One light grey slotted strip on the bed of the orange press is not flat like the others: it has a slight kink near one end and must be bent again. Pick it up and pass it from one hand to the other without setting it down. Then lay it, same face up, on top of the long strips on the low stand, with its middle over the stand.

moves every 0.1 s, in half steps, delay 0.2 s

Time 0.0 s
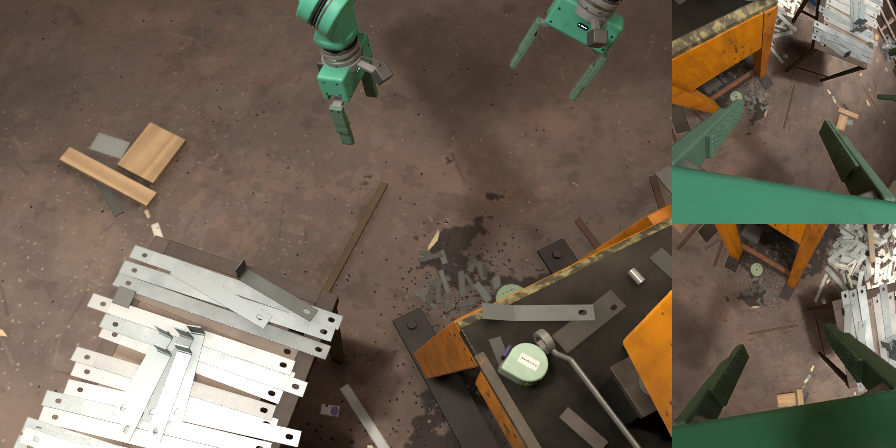C564 R496782439517597483462490408104e466753537 L574770447460586470413475543104e582760547

hold
B501500495
B504499484
B509499468
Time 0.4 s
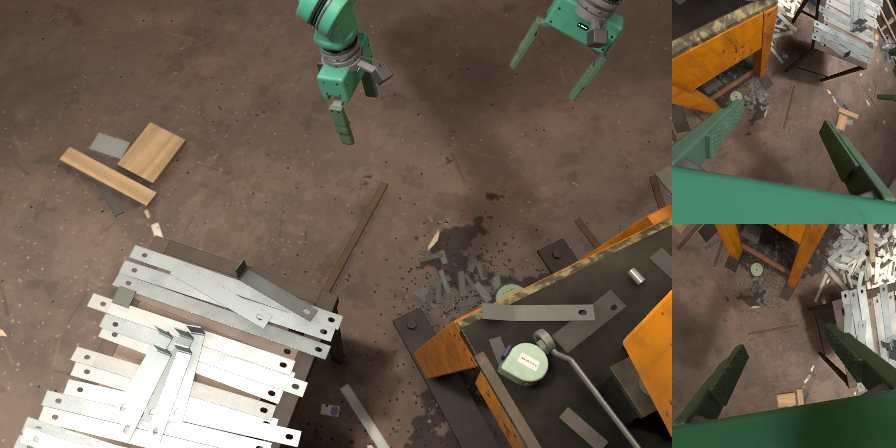C564 R496782439517597483462490408104e466753537 L574770447460586470413475543104e582760547

B513498453
B516497440
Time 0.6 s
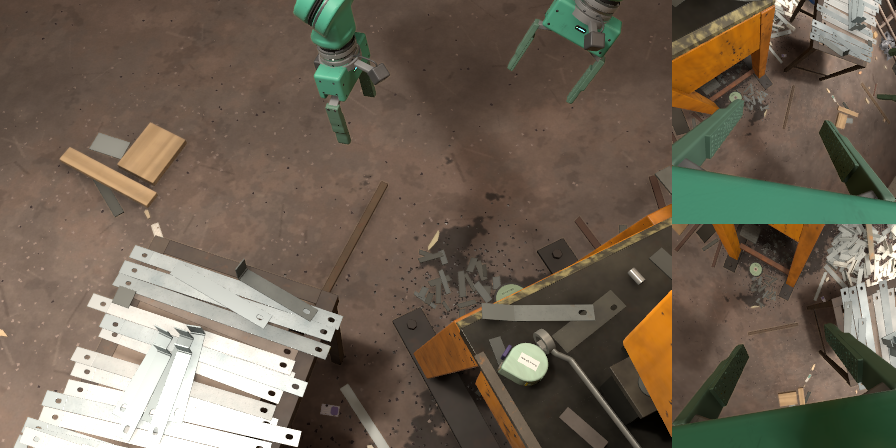C564 R494782440517597482459491409104e467753538 L573770445459586471415475545104e582760546

B518497432
B519497429
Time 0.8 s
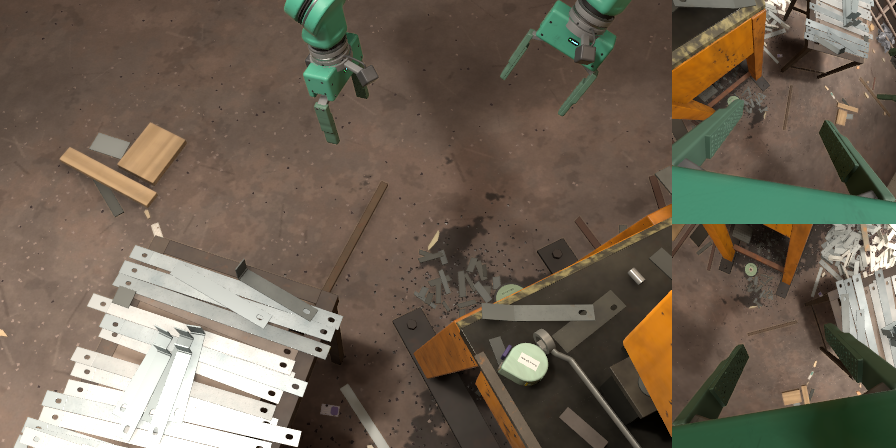C564 R490782439516597481452490413104e469753539 L568770439457586474418475552104e585760540

B519497430
B517496435
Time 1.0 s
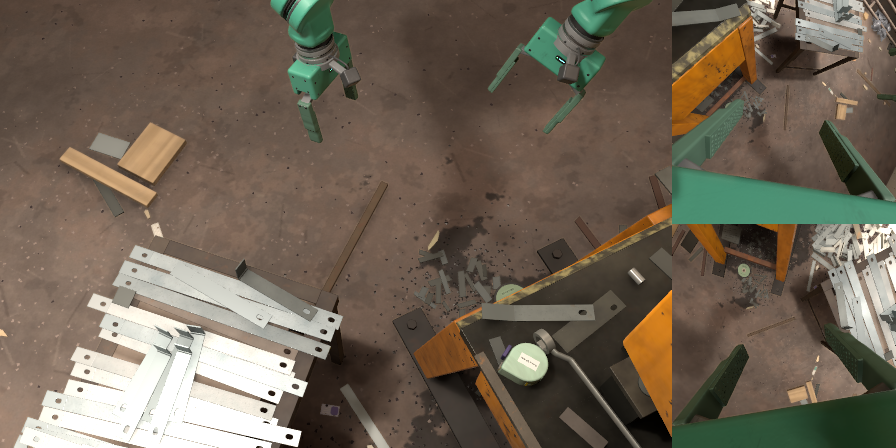C564 R483782440513597479443490418104e473753542 L561770431454586479424475560104e588760531

B515497443
B512498456
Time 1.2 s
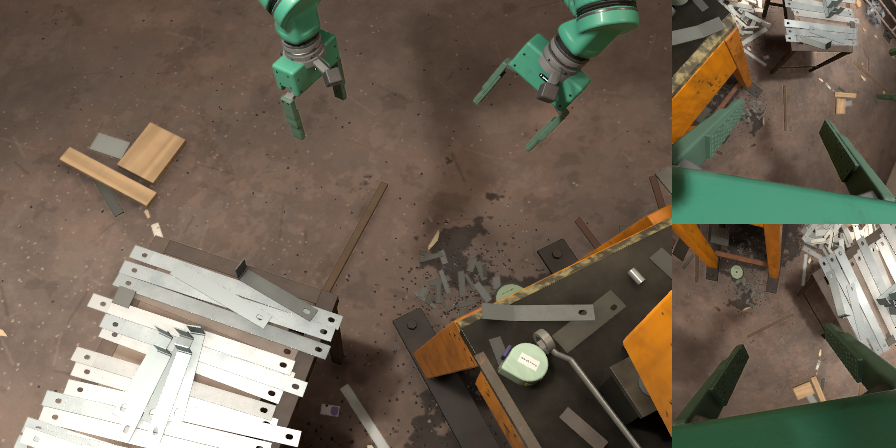C564 R477782441511597478435490424104e477753544 L554770425452586484431475568104e591760520

B508499471
B503499487
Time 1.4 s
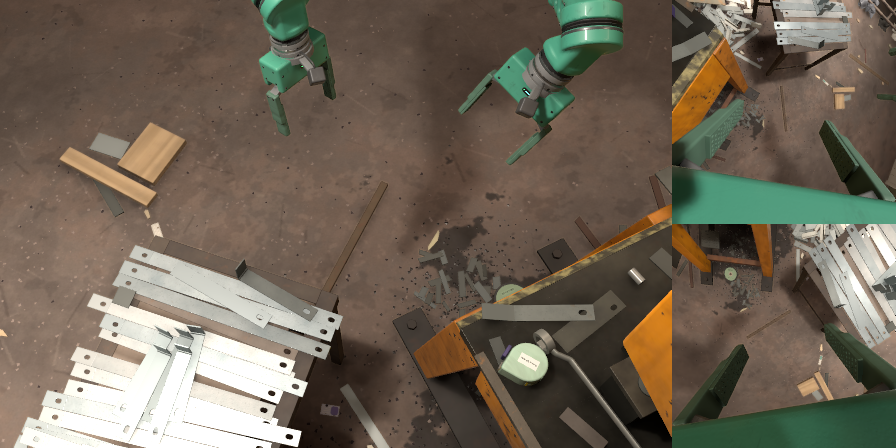C564 R472782443509597477429490430104e481753545 L547770420451586488436475573104e592760512

hold
hold
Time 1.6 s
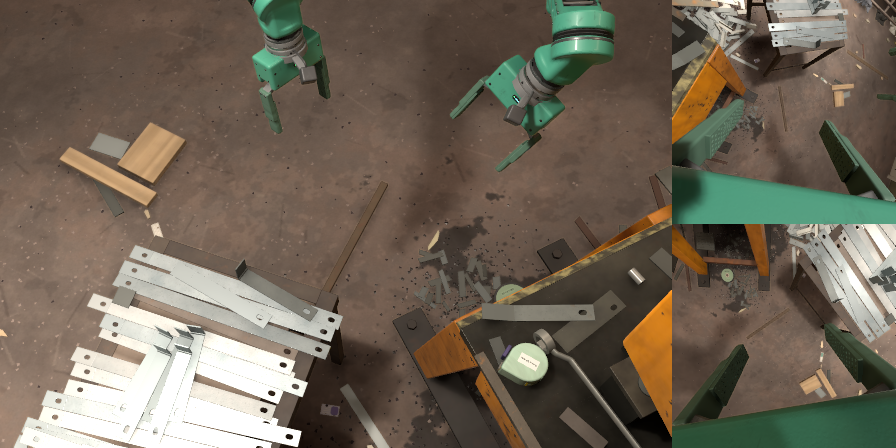C564 R470782443509597477427490433104e483753545 L544770418451586489439475575104e592760507

hold
hold
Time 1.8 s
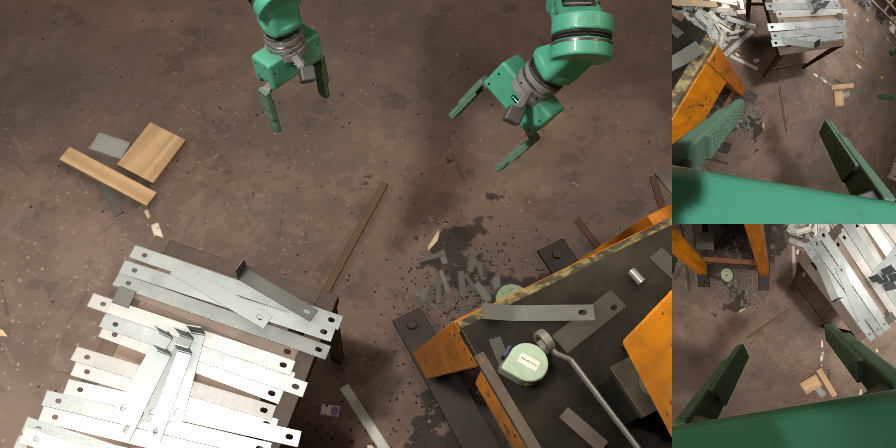C564 R470782444509597477427490433104e483753545 L544770418451586489439475575104e592760506

hold
hold
